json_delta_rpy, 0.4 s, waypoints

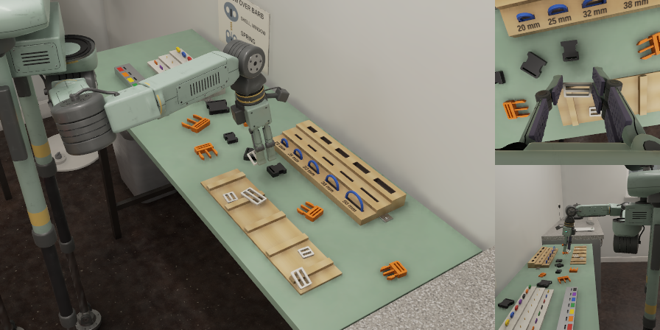R 630 -193 92, 18 2 -98, 11 -99 0, 44. Base. Camera 306 -1285 901, 21 77 -60, 97 -26 0

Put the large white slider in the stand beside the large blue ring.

{"arm": {"position": {"x": 93.7, "y": -38.7, "z": 16.4}, "rotation": {"roll": 3.4, "pitch": -29.7, "yaw": -2.0}, "grip": 0.30}, "base": {"forward": -0.2, "left": -0.1, "turn_left": 0.0}}
